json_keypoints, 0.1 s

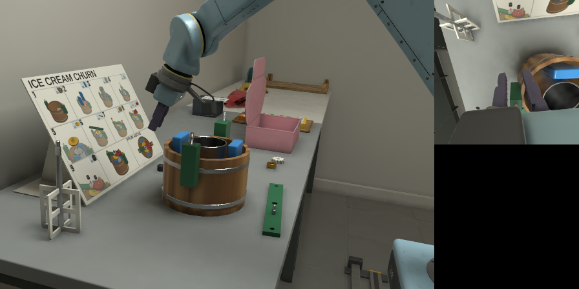R 666 -106 200, 37 5 -93, 14 -99 0, 25. Base. Camera 319 650 407, 26 -92 -28, -95 -29 7
{"arm": {"points": [622.4, -112.0, 311.2, 663.3, -83.8, 199.7, 669.6, -128.3, 199.8]}, "base": [0.0, 0.0, 0.000]}

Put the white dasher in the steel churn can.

{"arm": {"points": [663.6, -75.6, 322.0, 695.6, -37.5, 210.5, 713.5, -78.7, 210.6]}}
